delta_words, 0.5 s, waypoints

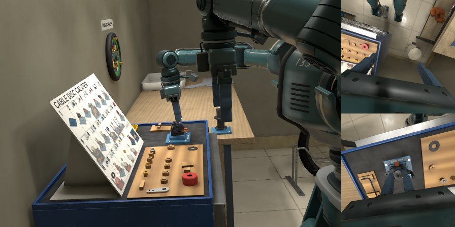R -3 380 1364, 12 99 -1, -6 0 -100, 23. L 87 203 771, 0 100 0, 1 0 -100, 110. Base. Camera 466, -2 26 97, 100 8 0

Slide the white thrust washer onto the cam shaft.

R down 2 tipleft 6 close 23 L near 1 B500500500
